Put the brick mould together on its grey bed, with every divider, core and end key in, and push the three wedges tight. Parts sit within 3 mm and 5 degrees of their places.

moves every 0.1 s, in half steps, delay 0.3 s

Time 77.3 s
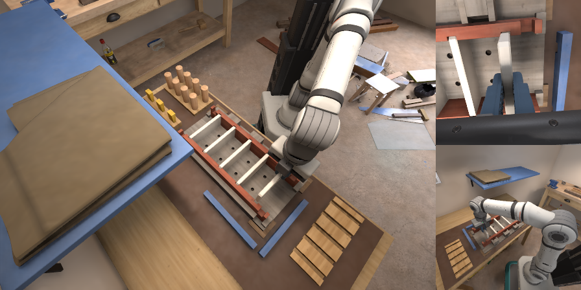C561 R547638306500600500569500428011e586565389

R500542500
R500552500
R500556500
R500552500
R500540500
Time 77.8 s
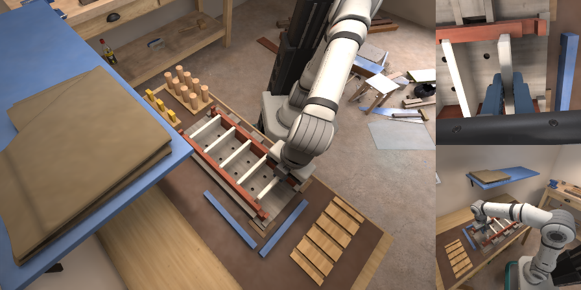C561 R547644306500600500569500428011e586565388

R500526500
R500512500
hold
hold
R501502502499500498530
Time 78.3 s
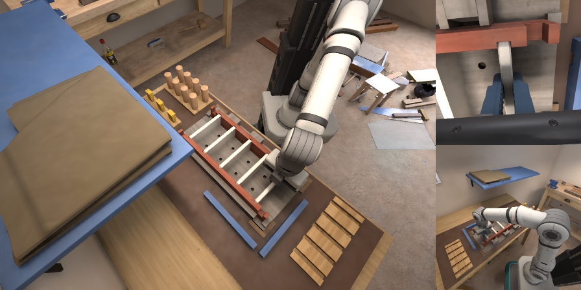C561 R547655306500600500569500428011e585566385

hold
hold
hold
hold
hold
R498488501
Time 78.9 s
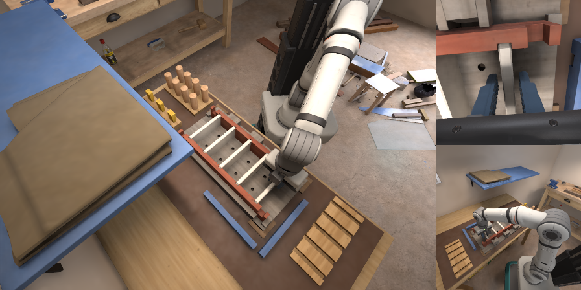C561 R547656306501600500569499428030e584566385

R497464502
R494440509
R490424518
R480420536
R467422553
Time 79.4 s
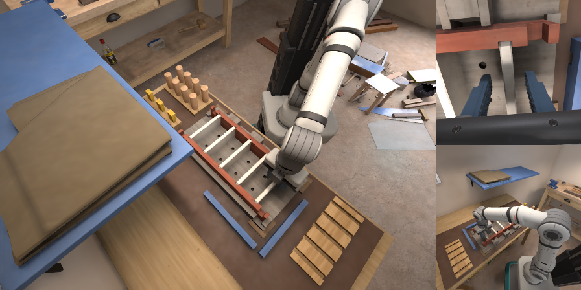C561 R547653306501600500569499428041e585566386

R455434571
R448450582501500502500
R444468592
R442482595
R442494595
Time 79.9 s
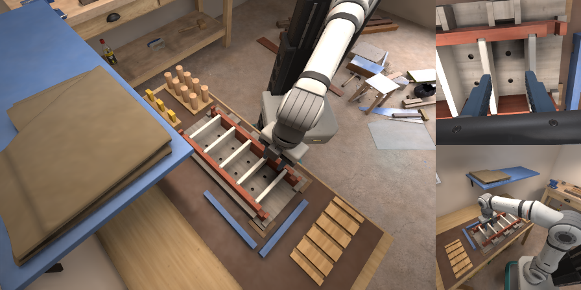C561 R540634317501600499569499428041e588564396

R441500594
R439508595
R437510596
R440514596
R440516596
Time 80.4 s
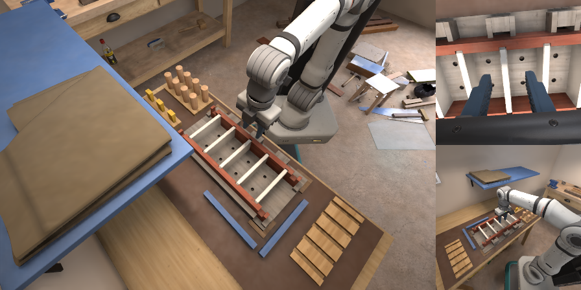C561 R526630340501600499569499428041e593563405

R439520595
R439522595
R441522594504502502500
R441522594
R439522592
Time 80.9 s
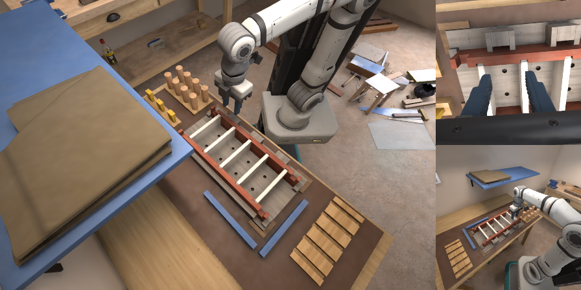C561 R511633365501600499569498428041e593563406

R441522591
R448518582
R456516570
R464512556
R472510541
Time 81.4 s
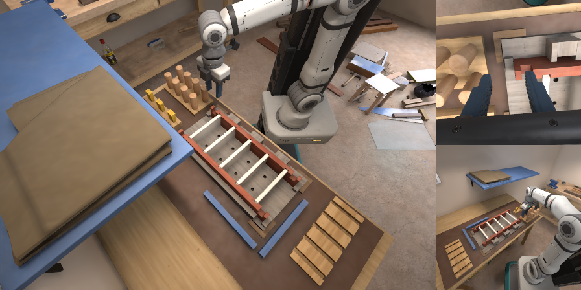C561 R496638388500600499568499427041e586563406

R481506526
hold
R499500503
hold
hold
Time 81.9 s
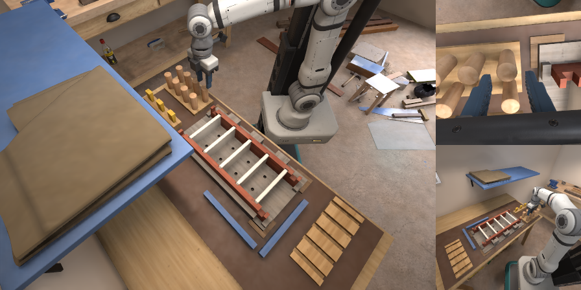C561 R488641401500600500568500427041e579564406

R499522498
R500542496
R500548496
R499538498
R500522500
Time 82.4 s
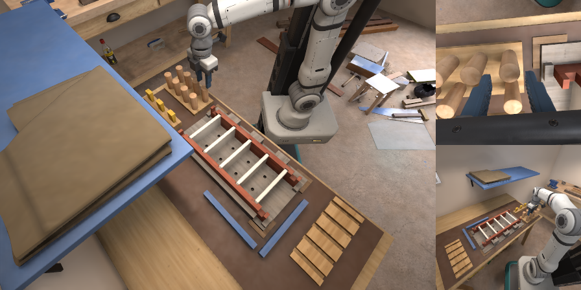C561 R488642402500600500568500427041e579564406

hold
hold
hold
R500500500500500500460
hold
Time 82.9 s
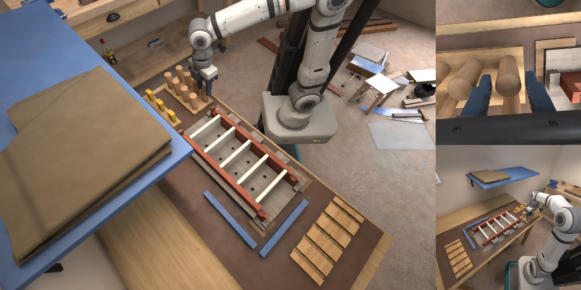C561 R488650401500600500568500427041e577565406

hold
hold
hold
hold
R500496500
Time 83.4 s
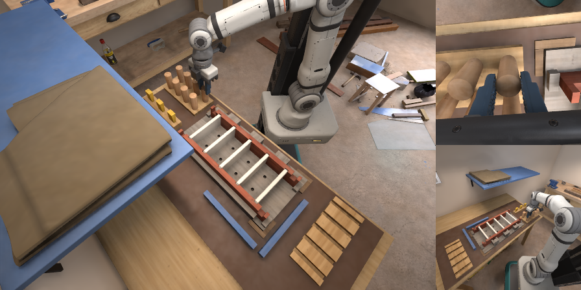C561 R488650401500600500568500427028e577565406

R500476500
R502452496
R509434480
R518428461
R529430437500498500500
R537440420
R541452406
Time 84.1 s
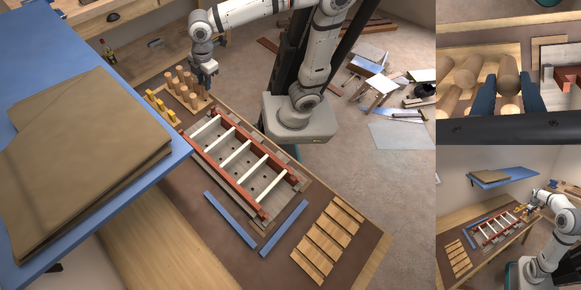C561 R488642400500600500568500427028e580564406

R543462403
R544468400
R545474399
R546482396
R546486396497500499500
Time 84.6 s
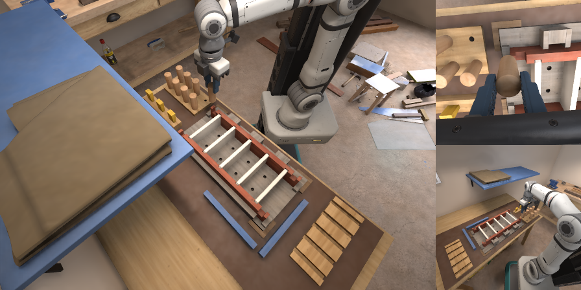C561 R496629382500600501569501428028e587563405

R545492394
R545496394
R545502394
R545506394
R545514394
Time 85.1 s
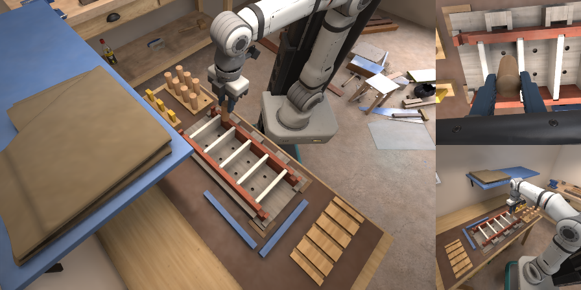C561 R509623354499600500569501427028e588563403

R543520395
R544530397
R542538401
R538552410
R532560423
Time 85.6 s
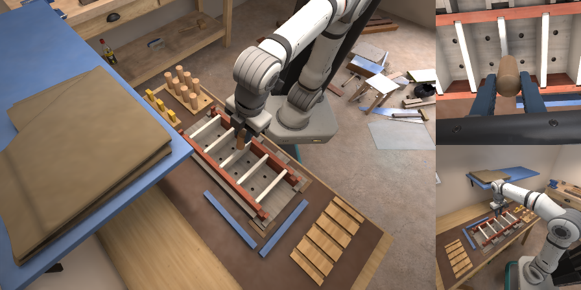C561 R520625327499600501569501428028e584564395

R523566443499500498500
R514564463
R507552481
R503538493
R501522497
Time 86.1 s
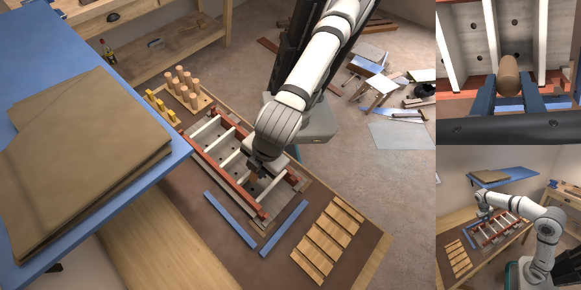C561 R528636307499600501569501427028e580567383

hold
hold
hold
hold
hold
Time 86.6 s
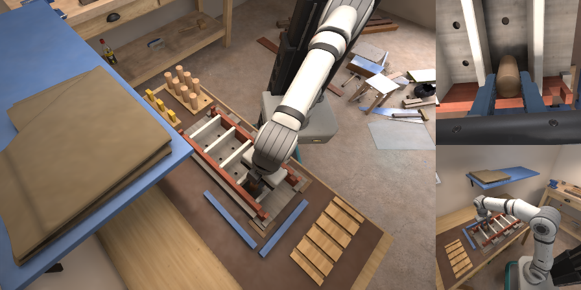C561 R530646303500600500569500428028e578568381

R500500500
R499504498499500498500
R499508498
R499510498
R500510500
R500512500
R500512500
R500512500
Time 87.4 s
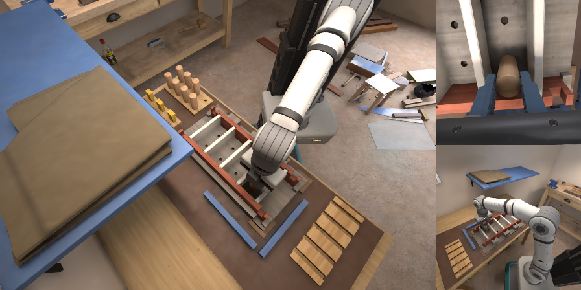C561 R530648303501600500569499428028e578568380

R500510500
R500506500
R500504500
hold
hold
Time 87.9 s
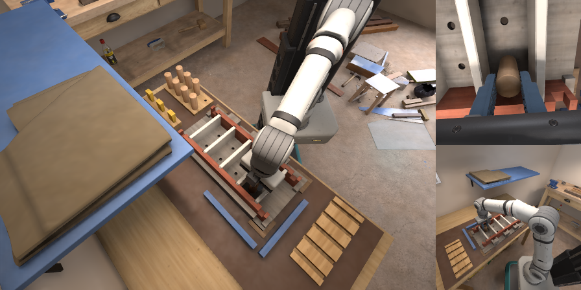C561 R530650303501600500569499428028e578568380

R500500500
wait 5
R500500500500500500513
hold
hold
hold
R500488500
R500468500
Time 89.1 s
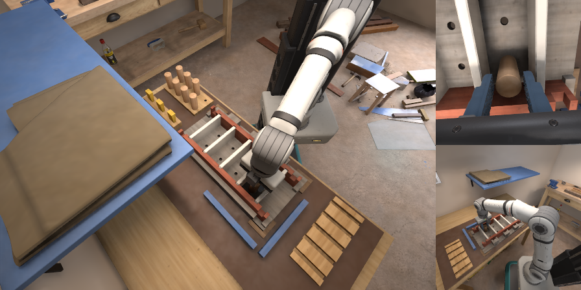C561 R530651303500600500569499428040e578568380

R494452513
R478454537
R460464565
R449478584
R444486592
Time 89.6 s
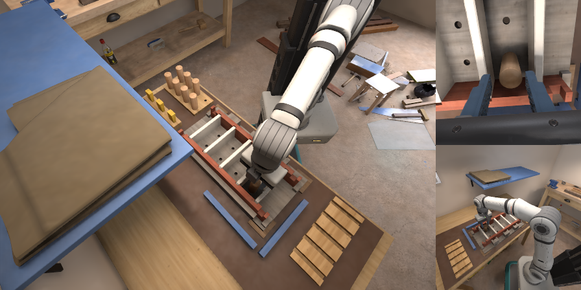C561 R529644305500600500569499428041e578568381

R442492595501500502500
R440494596
R442496595
R442498595
R440500596
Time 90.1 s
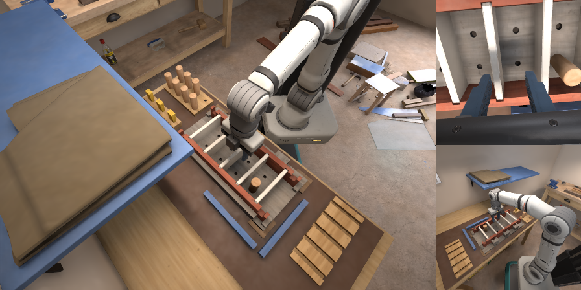C561 R516639326500600499569499428041e580565391

R440502596
R440502596
R442504595
R440504596
R440506596
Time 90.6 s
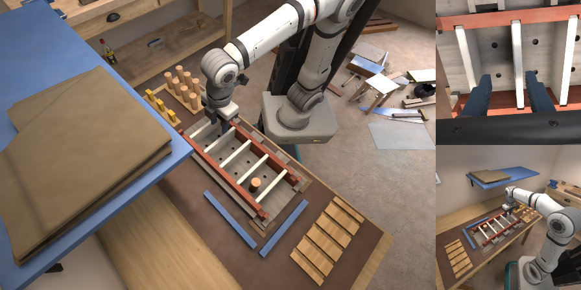C561 R501639351501600499569499428041e580565398

R440508596
R442512593
R443514590
R452520577
R465530557
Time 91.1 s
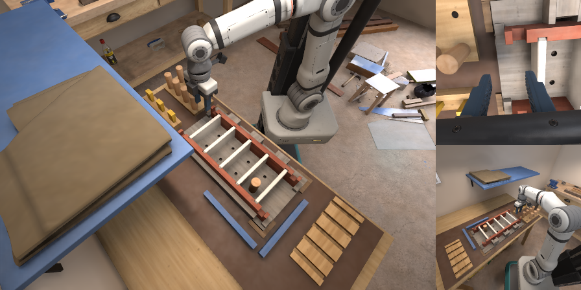C561 R488640373501600499569499428041e575565401

R479536534
R489536516
R498528504
R499514498501500502500
hold
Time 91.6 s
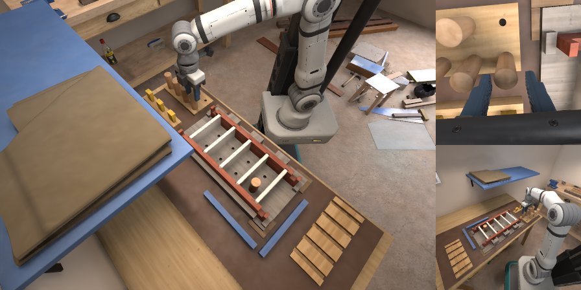C561 R477647391501600499569499428041e567567403

R500500500
hold
R500500500500500500460
R500500500
hold
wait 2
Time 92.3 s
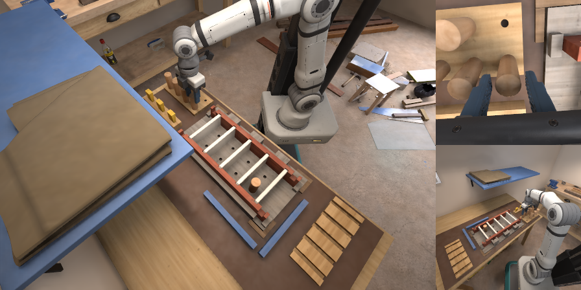C561 R477650391500600499569500428041e566567403

hold
R502488499
R501466497
R509444488
R526434470
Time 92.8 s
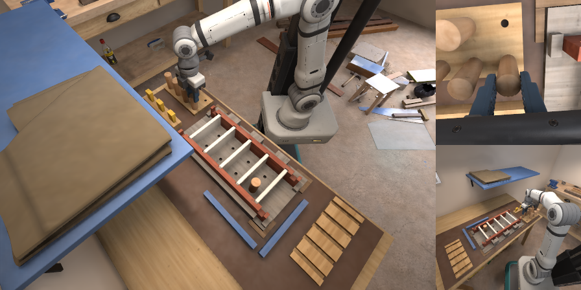C561 R477650391500600499569500428028e566567403

R545436448
R559442432
R567452423
R570460416
R571466413
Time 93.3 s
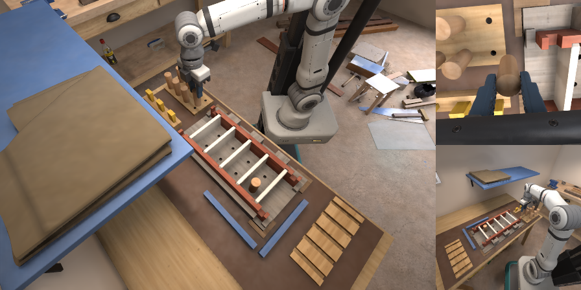C561 R483636383499600500569500428028e572566403

R573472412
R575478413
R577482412
R576488410
R574492411
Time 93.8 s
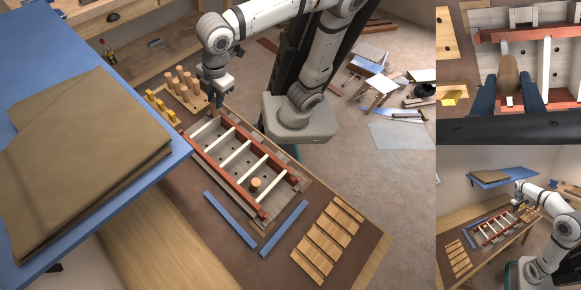C561 R499628364499600500569501428028e584564402

R574500411
R576506410499502498500
R575514408
R573524410
R569538417
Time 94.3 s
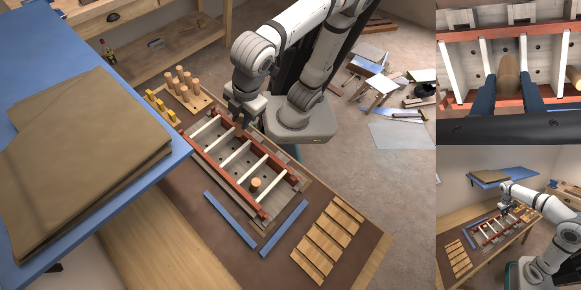C561 R520625339499600500569501427028e589563402

R562552426
R551562438
R535568457
R519562474
R509552488
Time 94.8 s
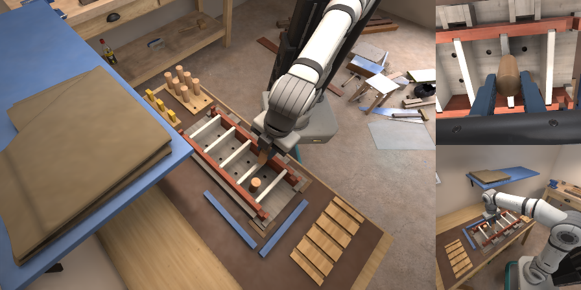C561 R537633319499600501568501427028e588564397

R504534495
R502516499
hold
R500500500
hold
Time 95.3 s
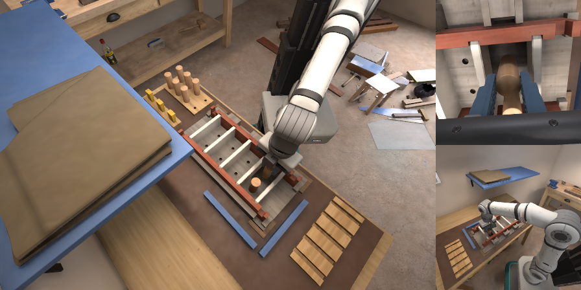C561 R541646314500600500568500427028e586564392

hold
R501502502500498500500
R501506502
R501510502
R500510500
R500512500
R500512500
R501512502
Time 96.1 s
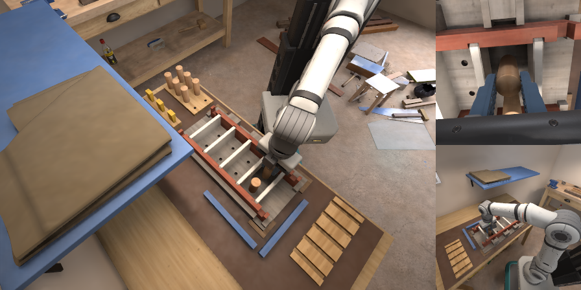C561 R541647314500600500569500428028e586564392

R500510500
R500508500
hold
R500500500
hold
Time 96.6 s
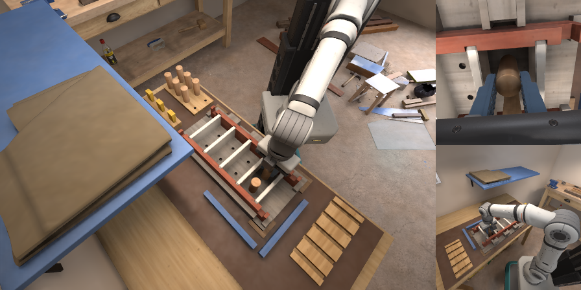C561 R541650314499600500569500428028e586565392

hold
hold
hold
hold
R500500500500500500513
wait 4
R500482500
R498460501
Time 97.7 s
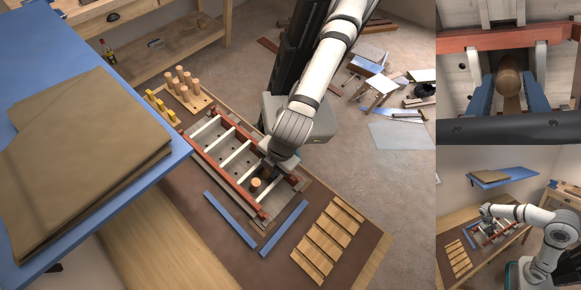C561 R541650314500600500569500428035e586565391

R487450520
R470458547
R453470572
R444480587
R439488592
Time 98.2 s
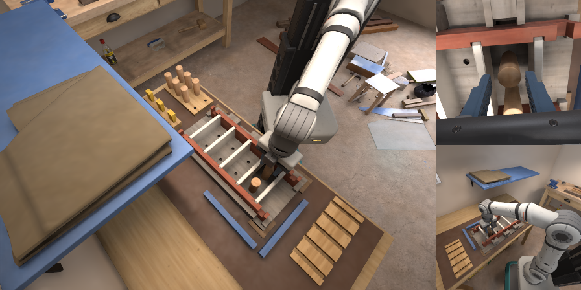C561 R540644315499600500569500428041e587564393

R437492596
R437496596
R437498596
R437498596
R435500597
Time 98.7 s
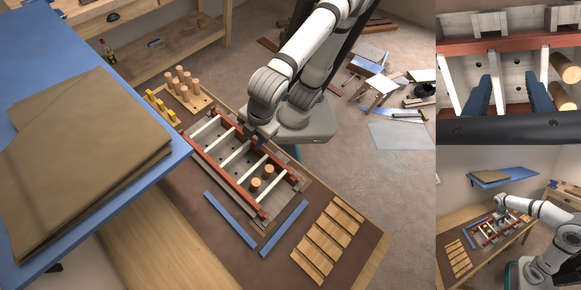C561 R527639336500600499569499428041e590563403

R435500597
R435502597
R434502595
R434504595
R437504596503500501500
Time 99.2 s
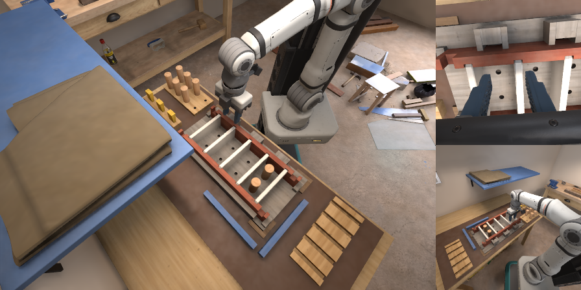C561 R511639361500600499569499428041e591563405

R437506596
R435508597
R435508597
R438510593
R440514589
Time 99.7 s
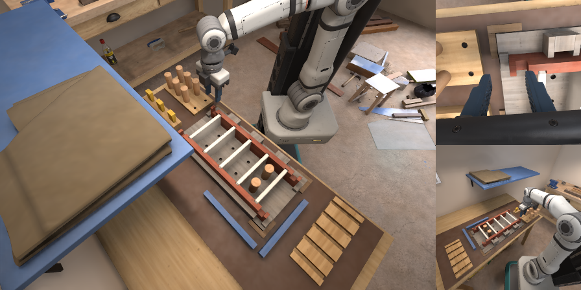C561 R495640385500600499569499428041e585563405

R451524573
R465534553
R480538529
R490536511
R497524502
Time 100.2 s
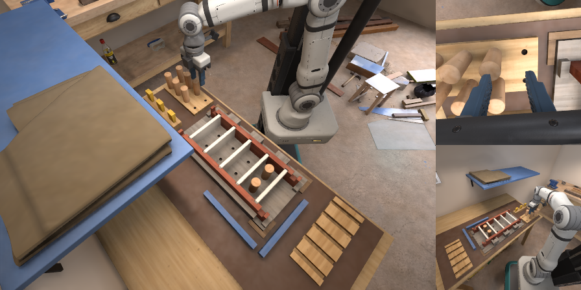C561 R481643407501600499569499428041e572566407

R500512500
R500502500
hold
hold
hold
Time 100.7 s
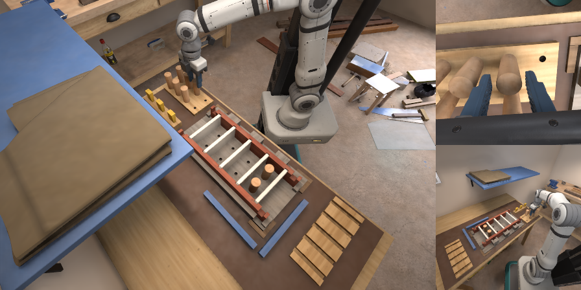C561 R478650411500600500569499428041e568567408

R500500500501500502460
hold
hold
hold
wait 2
R500492500
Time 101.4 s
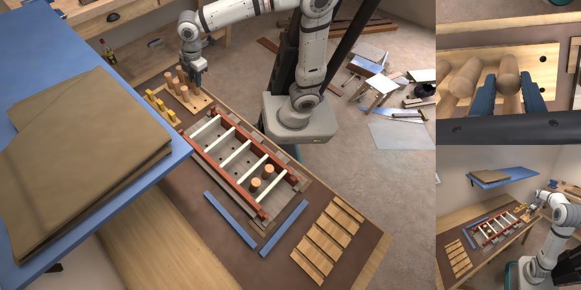C561 R478650411499600500569501428028e568567408

R501472497
R506450487
R516440462
R526442436
R534448415
R540454405499500498500
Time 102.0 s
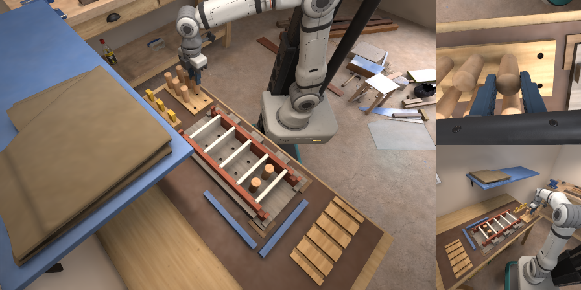C561 R478646411499600500569500428028e570566408

R543462398
R543466395
R543472395
R545474394
R544480393
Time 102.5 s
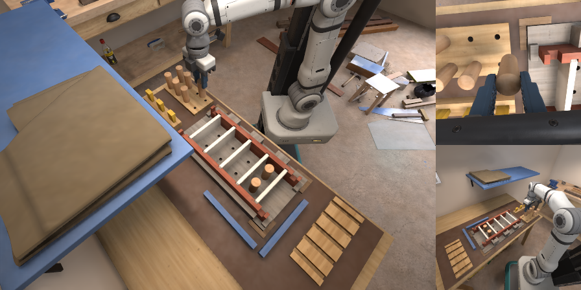C561 R487632389500600501569501428028e579564404

R544484393
R544490393
R544494393
R543500391
R543508391
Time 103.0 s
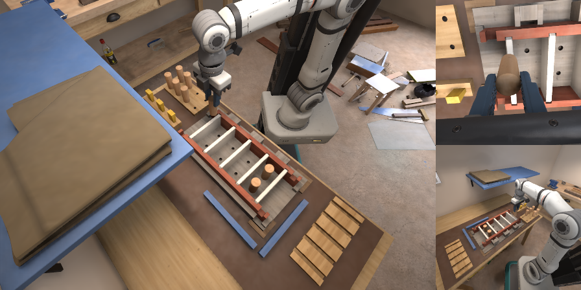C561 R497626365499600501569501428028e583564401

R544520393
R541532396
R536548407
R530560420
R522566444
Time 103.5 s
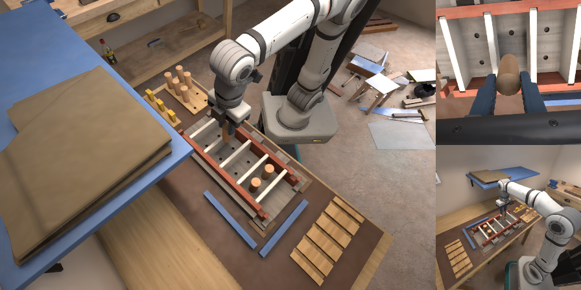C561 R508626338499600501569501428028e580565395

R512564467
R505554485
R503538493
R502518499
R500506500
